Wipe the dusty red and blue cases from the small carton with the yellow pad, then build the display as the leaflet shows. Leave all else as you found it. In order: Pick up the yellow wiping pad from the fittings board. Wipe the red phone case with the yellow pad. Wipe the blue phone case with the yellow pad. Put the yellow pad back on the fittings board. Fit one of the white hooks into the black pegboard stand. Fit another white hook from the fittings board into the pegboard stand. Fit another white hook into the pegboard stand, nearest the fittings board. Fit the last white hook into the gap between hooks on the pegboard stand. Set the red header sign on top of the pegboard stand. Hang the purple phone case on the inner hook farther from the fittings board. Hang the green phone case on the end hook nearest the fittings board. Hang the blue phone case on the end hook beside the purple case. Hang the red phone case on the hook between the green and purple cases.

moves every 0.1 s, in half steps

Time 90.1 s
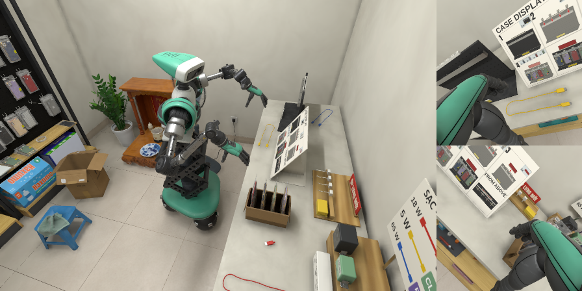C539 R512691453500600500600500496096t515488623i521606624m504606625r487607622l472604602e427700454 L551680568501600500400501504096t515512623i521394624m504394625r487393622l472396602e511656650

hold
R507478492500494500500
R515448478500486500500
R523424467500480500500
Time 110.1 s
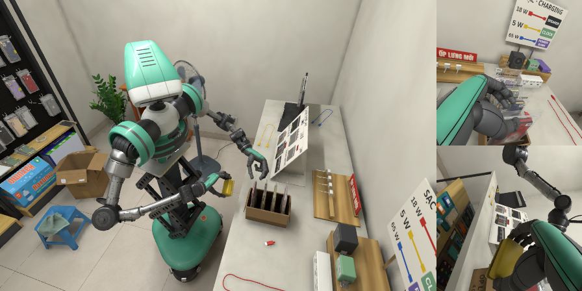C539 R499713430576564508521464591071t515503624i521589625m504590625r487590622l473585609e379697381 L535688423487557419402506520023t515472624i523434625m506434625r490460566l479461560e502696545

L500524500
L500510500
hold
Lt500496500i500502500m500502500
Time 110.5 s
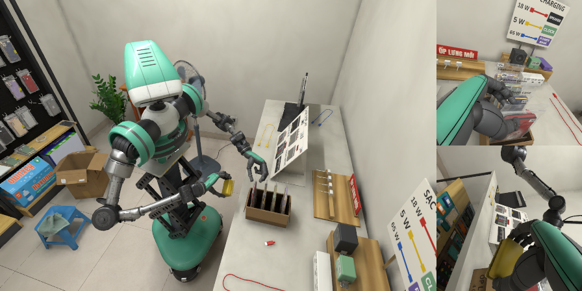C539 R499713430576564508521464591071t515503624i521589625m504590625r487590622l473585609e379697381 L535692423487557419402506520023t515472624i523434625m506434625r490460566l479461560e501697546

Lt500494500i500504500m500505500
Li500504500
Lt500495500i500505500m500505500
Lt500496500i500505500m500505500
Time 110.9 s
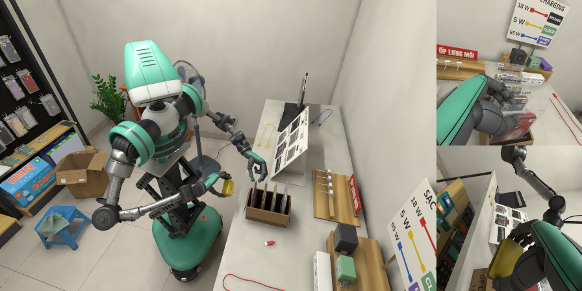C539 R499713430576564508521464591071t515503624i521589625m504590625r487590622l473585609e379697381 L535692423487557419402506520013t515467624i523438625m506439625r490460566l479461560e501697546

Lt500496500i500505500m500505500
Lt500496500i500505500m500505500
Lt500496500i500505500m500505500
Lt500495500i500505500m500505500
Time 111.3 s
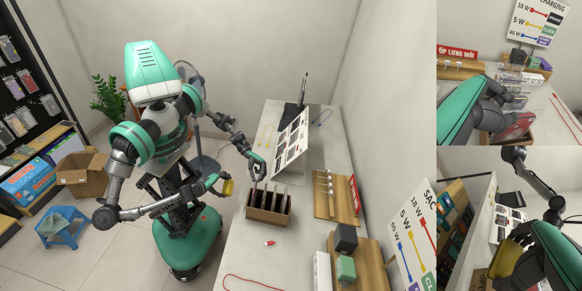C539 R499713430576564508521464591071t515503624i521589625m504590625r487590622l473585609e379697381 L535692423487557419402506520003t515462625i524444625m506445625r490460566l479461560e501697546

Lt500495498i500502499m500502498
Rt499515500m500496500r501498500 Lt501486494i499505497m500506496r500500497l500500498
Lt502478490i498509496m499510494
Lt503477489i497510495m499512494r500500497l501500497
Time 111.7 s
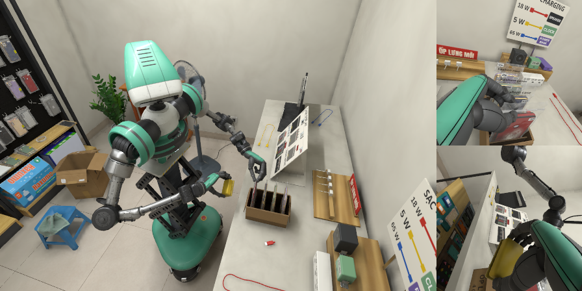C539 R499713430576564508521464591071t515503624i521589625m504590625r487590622l473585609e379697381 L535692423487557419402506520000t515460624i524447625m506446625r490460565l479461559e501697546

Lr500500497
Lt504475488i497512495m499514493r500500497l501499498
Lt504472486i498513494m499515491r500500497l501500498
Lt505470484i497514493m501517490r500500497l500500498
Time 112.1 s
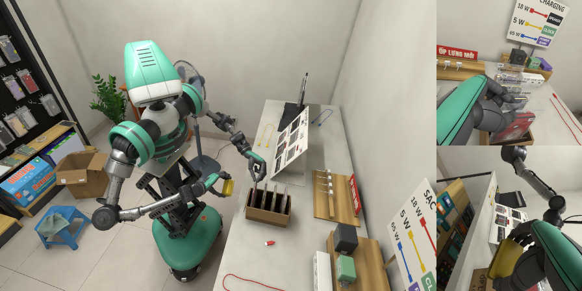C539 R499713430576564508521464591071t515503624i521589625m504590625r488590622l473585609e379697381 L535692423488557419402506520000t515459623i524448624m506446625r490460560l479460555e501697546

L500492500l500500498
L500454500t504473486i497513494m498514492r500499497l500500498
L501414498t506472486i500514494m499515492l500499498
L501390498t508470484m501516490l500499498e541464474
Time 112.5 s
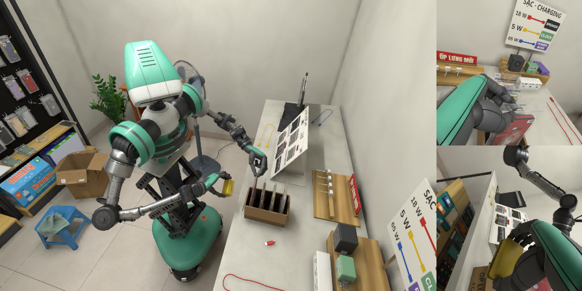C539 R499713430576564508521464591071t515503624i521589625m504590625r488590622l473585609e379697381 L535680423488557419402506519000t513459623i523448624m505447625r490459557l479460552e503695544

L500388500e545458472
L502388501m500515491r499499499l500499499e542456468
L503396506e536458471
R500498500 L512434541
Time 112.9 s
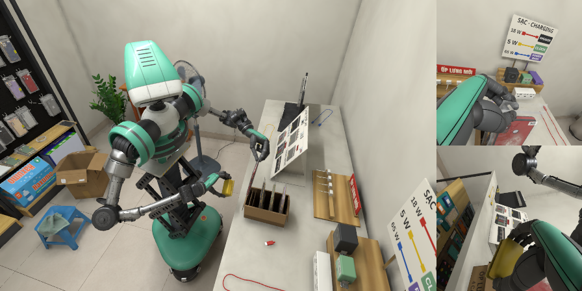C539 R499713430576564508521464591071t515503624i521589625m504590625r488590622l473585609e379697381 L536660424487557419402506520000t514459623i525447625m504447624r490459556l478459551e512686537

L524476578r500498499
L528498601i495515492
L529502604499500502500
L532512598499498506500
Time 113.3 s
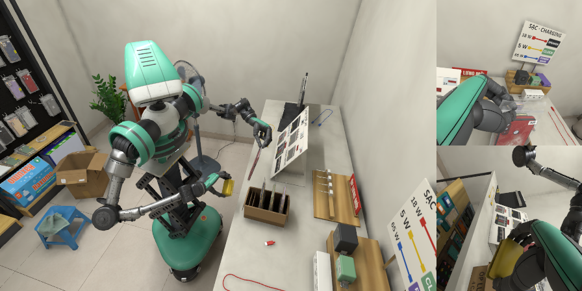C539 R499713430576564508521464591071t515503624i521589625m504590625r488590622l473585609e379697381 L542658445487557419402506519000t514458623i521446625m503448624r490457556l478458551e509683554

L535524591501494514500
L539542580502490522500e463480573
L543554573503486529500t506474487i499516493m502512493
L545562569504484531500t505480492i500513495m502509495
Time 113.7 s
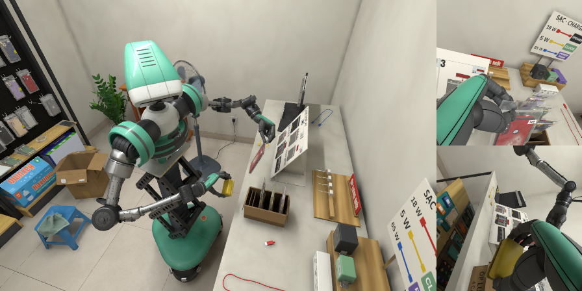C539 R499713430576564508521464591071t515503624i521589625m504590625r488590622l473585609e379697381 L550667461484555418401489511000t514458623i520446625m506448624r490457556l478458551e501680570

R504498505 L543562568504482531500t505479491m501510495
R526500527 L541562567504482531500t504480491m499509495
R552500555 L542562565505484534500
R568498568 L546562567505484534500m499510495
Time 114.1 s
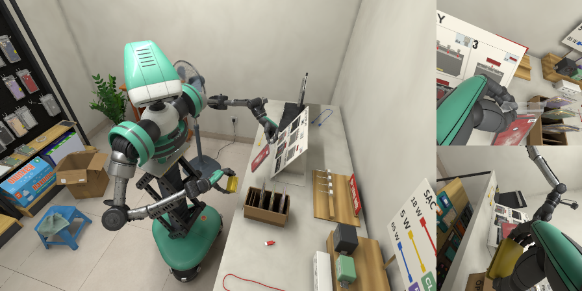C539 R506713437576564508521464591071t515503624i521589625m504590625r488590622l473585609e386702384 L559680475481553418406465499000t515459623i523447625m506447624r490457556l478458551e495678577

R570498569e585550554 L545562569504482531500
R572498565 L543562568504482531500i498511495
R575498560t501516500i500491500r500498500 L540562566504484531500
R580498549 L531562553504486527500
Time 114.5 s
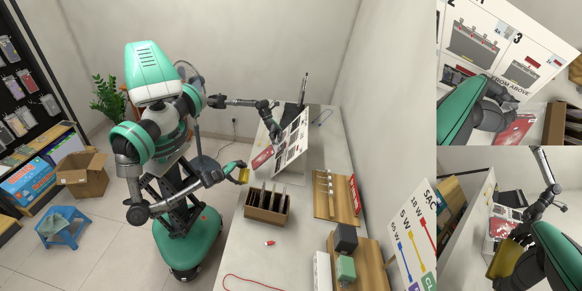C539 R522713450576564508521464591071t515503624i521589625m504590625r488590622l473585609e404711395 L569693489479551416417445487000t515459623i523447625m506447625r490457556l478458551e493678579

R587498541 L523560537504490518500
R591498533 L512558520502494510500t504478490i497512495m499511494
R586498525 L503550506501498503500t504479491i498511495m499510494
R553498515 L498530499i498511495
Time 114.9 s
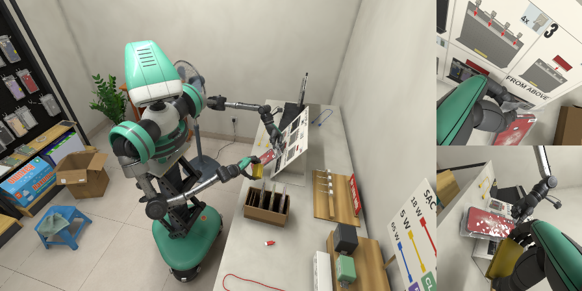C539 R540713456576565508521464591071t515503624i521589625m504590625r488590622l473585609e423710402 L571705493479550416422440484000t515459623i524447625m506447625r490457556l478458551e492680578

R519498503 Lt504478490i497512495m499511494
Lt504479490i497510495m499510494
hold
Lt504479491i498511495
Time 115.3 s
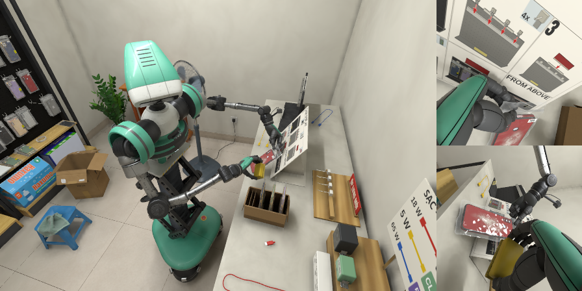C539 R541712456576564508521464591071t515503624i521589625m504590625r488590622l473585609e425710403 L571705492479550416421440483000t515459623i523447625m506447624r490457556l478458551e492681578

hold
R495510522
R484528560501502503500e496510520
R474542588501502507500e499510524 L499500502
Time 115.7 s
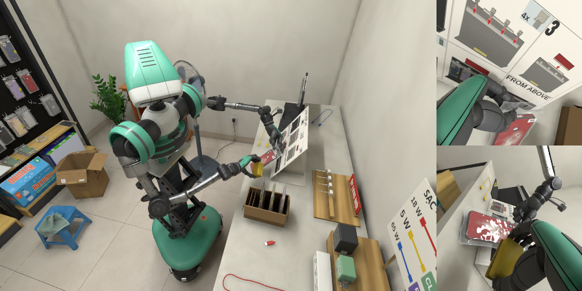C539 R540715462576565508522464591071t515503624i521589625m504590625r488590622l473585609e424711405 L571705492479551416421440483000t515459623i523447625m505447624r490457556l478458551e492681578

R472544596501502507500e498512533
R479546586e497516544
R491546568501502503500
R505542546501500503500t499515500i500492500
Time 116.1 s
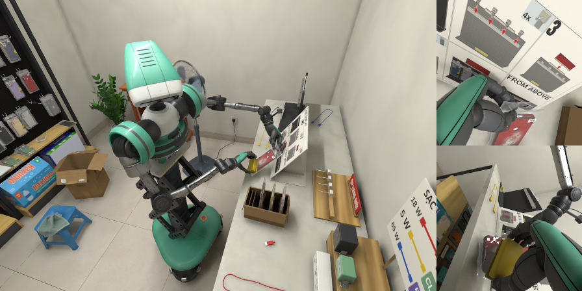C539 R536727481573568507525464590071t515503624i521589625m504590625r488590622l473585609e424714413 L571705493479550416421440483000t515459623i523447625m505447624r490457556l478458551e492681578

R515538528
R526518516
R536484508
R543458505 Lt506476489i498512495m500513493
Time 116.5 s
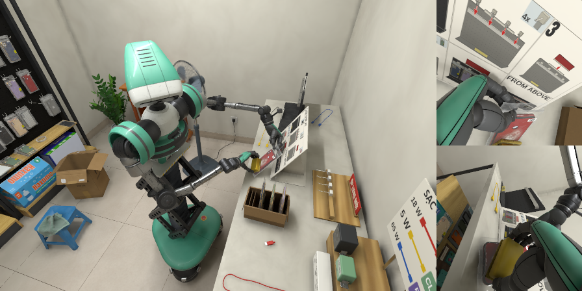C539 R542727484573568507524464590071t515503624i521589625m504590625r488590621l473585609e429713417 L571705493480551416421441483000t514459623i523447625m506446625r490457556l478458551e492681578

R546452502 L498500499t506473487i498514494m499515492
R546452502 Lt506470485i497516493m498516491
R546450502e552468500 Lt504474487i496514493m496515492
R527472501e535476489 Lt505471484i495516492m496516490
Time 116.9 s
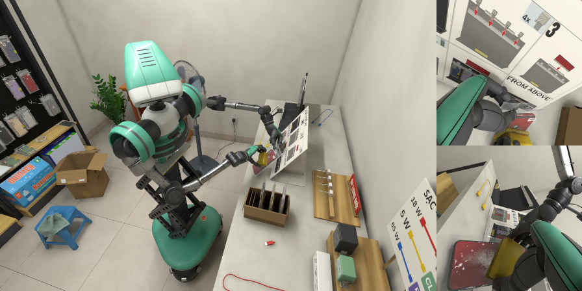C539 R551717485573568507524464590071t515503624i521589625m504590625r488590621l473585609e439707418 L571705493480551416421441483000t514458623i522447625m505446625r490457556l478458551e492680578

R492510498e497498485 Lt506471485m498517490
R464542495
R453552495
R453554495
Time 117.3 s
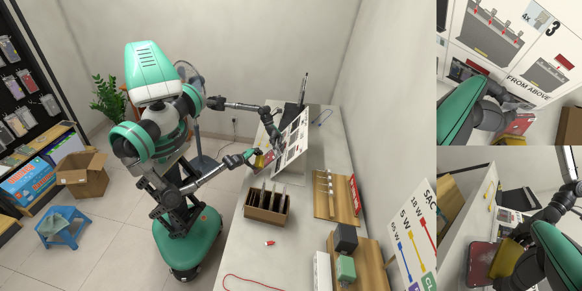C539 R545723484573568507524464590071t515503624i521589625m504590625r488590621l473585609e435709415 L571705493480551416421441483000t515458623i522447625m507447625r490457556l478458551e492680578

R454554496 Lt506474486i498514493m497515491
R474530498 Lt505480491i499511495m498512493
R509492500t501515500
R537460504 Li496510496
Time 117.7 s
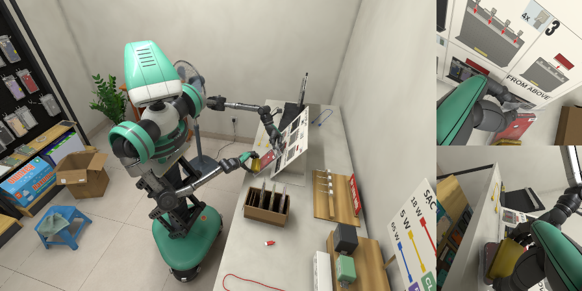C539 R542728484573568507524464590071t515503624i521589625m504590625r488590621l473585609e430711414 L571705492479551416421441483000t516459623i525447625m509447624r490457556l478458551e492681578

R547450505
R546452502
R546450502 Lt504478490i498512495m496513493
R527472501 Lt505475488i498514493m496515491
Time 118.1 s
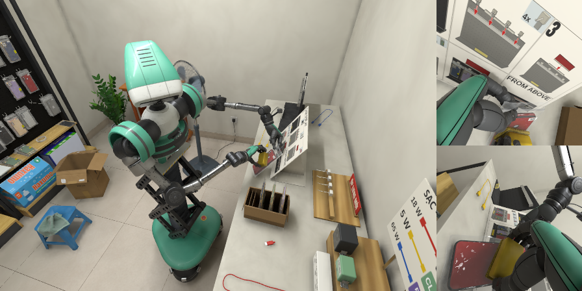C539 R550718484573568507524464590071t515503624i521589625m504590625r488590621l473585609e440706415 L571705493480550416421441483000t516458623i523447625m509447624r490457556l478458551e492680578

R492510498 Lt505472486i497515493m496517490
R463540496 Lt506471485
R454552496 Lt506470484i494513494m499517490
R453554495 Lt507469484
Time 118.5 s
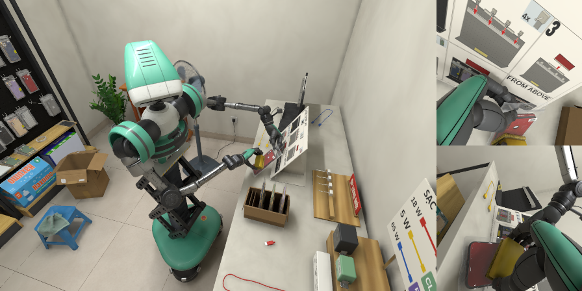C539 R544725484573568507524464590071t515503624i521589625m504590625r488590621l473585609e435709414 L571705492480551416421441483000t515459623i523448625m506446625r490457556l478458551e492681578

R452554497
R457530495 Lt507470484i498515492
R466486487
R477454474e479504484
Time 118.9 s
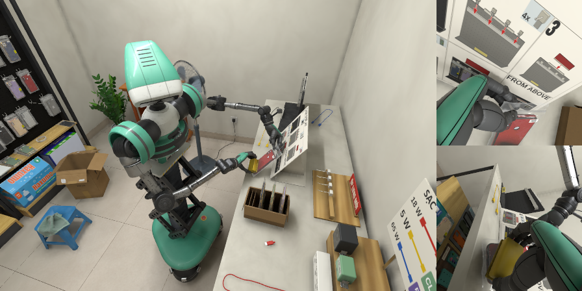C539 R536727482573568507524464590071t515503624i521589625m504590625r488590621l473585609e427712412 L571705492479550416421441484000t516459624i527449624m506447625r490457556l478458551e492681578

R486444459 Li494512494
R496452439 Lt505476489i494508497m499513493
R509458423 Lt505479491m499512494
R516462414 Li496510496
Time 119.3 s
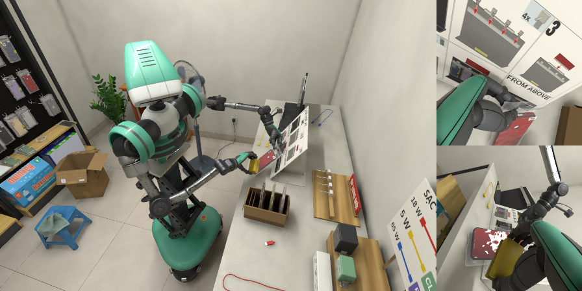C539 R536717468573568507524464590071t515503624i521589625m504590625r488590621l473585609e426710403 L571705492479550416421440484000t517459624i524446625m508448624r490457556l478458551e492680578

R518464410 Li496511495m497512493
R514470431
R507484465
Lm498510494
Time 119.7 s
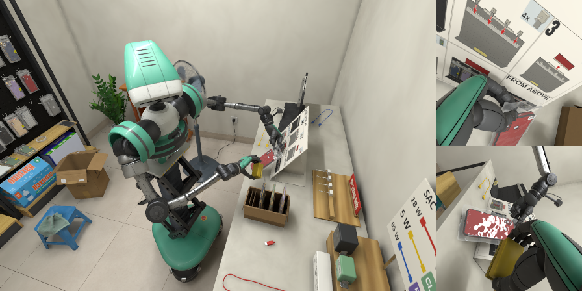C539 R538712457573568507524464590071t515503624i521589625m504590625r488590621l473585609e426705394 L571705492479551416421440483000t517459624i523447625m508448624r490457556l478458551e492680578

hold
hold
R470492480 L500474500
R439486457499500497500 L497450494
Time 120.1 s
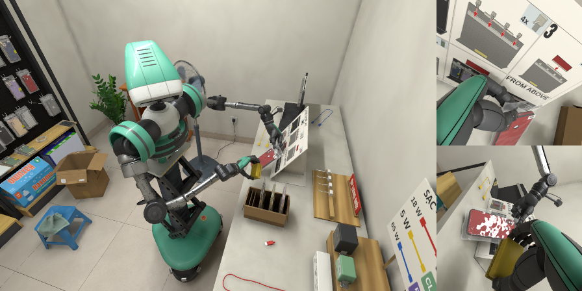C539 R535711454573568507525465590071t515503624i521589625m504590625r488590621l473585609e425704392 L571702493479550416421440484000t517459624i522447625m508448624r490457556l478458551e492680578

R423486444 L483434468501504489500t504477490i498512495m497511494
R423488445499500497500e419488452 L467430442501510478500t504479490i499511495m497510494
R424494446499500497500e415480455 L460430429501512473500
R426500447499500497500e412470453 L459430428501512473500t504479490
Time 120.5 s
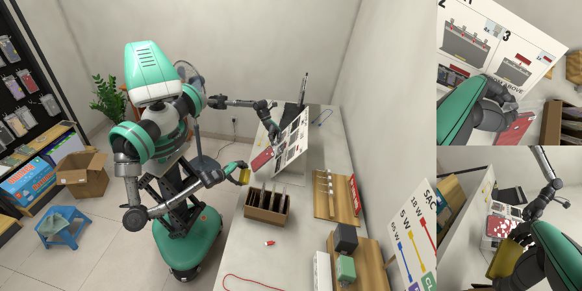C539 R519709443575566507524464590071t515503624i521589625m504590625r488590621l473585609e408702382 L564688481482554418413453488000t517459624i524447625m507448624r490457556l478458551e495678578

R426506447499498497500e411456451 L459430428501514473500
R424512446499498497500e410446452 L459432428501514473500i497509496m499509495
R425514445 L458432426501512473500
R431516450499500497500 L458434426501512473500
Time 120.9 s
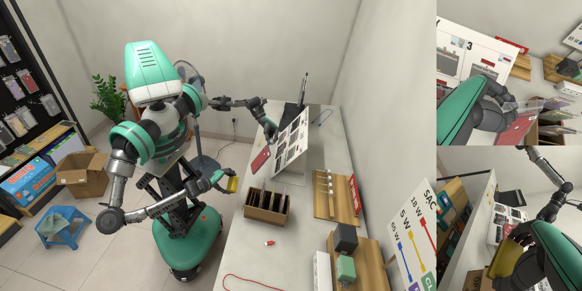C539 R505711433576565507522464591071t515503624i521589625m504590625r488590621l473585609e389691372 L557676468485558420405469495000t517459623i524447625m507448624r490457556l478458551e500678572

R458512469 L455440422501512473500
R484506487 L454450419501514473500
L452460416501514473500
L451468413501512473500
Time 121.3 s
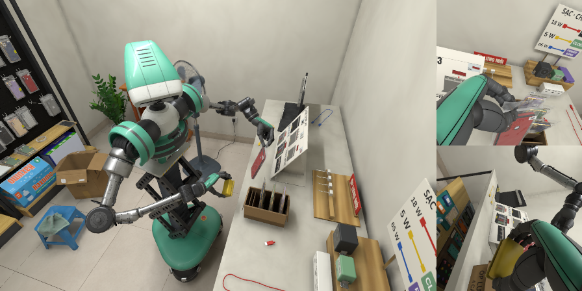C539 R500713429576564507522464591071t515503624i521589625m504590625r488590621l473585609e383685369 L546664449490562422401491506000t517459623i524446625m507448624r490457556l478458551e508680560

L448476409499512472500
L445482407499512472500
L445484407501512473500t503477490i497511495m498511494
L450486410501512473500t503479491i497511496m498510495e518500423
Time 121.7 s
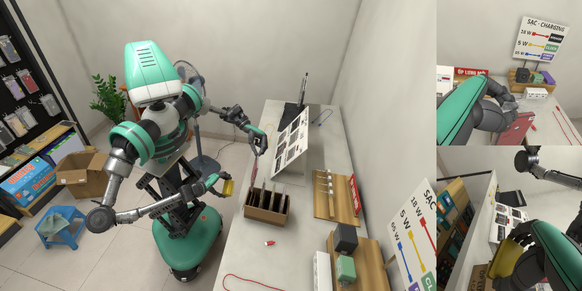C539 R499713429576564507522464591071t515503624i521589625m504590625r488590621l473585609e383685369 L536661432495563423401508513000t517459623i524446625m507448624r490457556l478458551e513683543

L473494418501510478500e514496435
L496500430500508482500t503478490i498512495m498510494
L505500460501506489500t504474488i497514494m498511494
L505500487t504471485i497515493m498513493
